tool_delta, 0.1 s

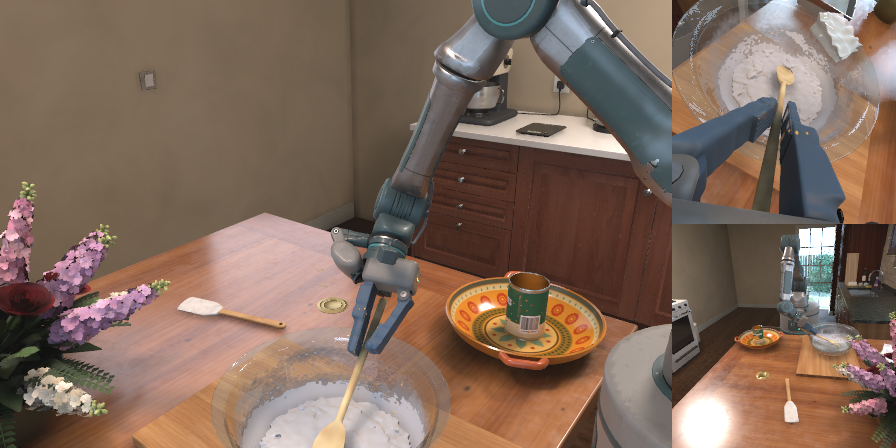R 20 498 728, -31 67 -67, -92 -5 38, 10. Camera 644, -1 37 93, 100 3 0

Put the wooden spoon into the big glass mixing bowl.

R500500499500500500510
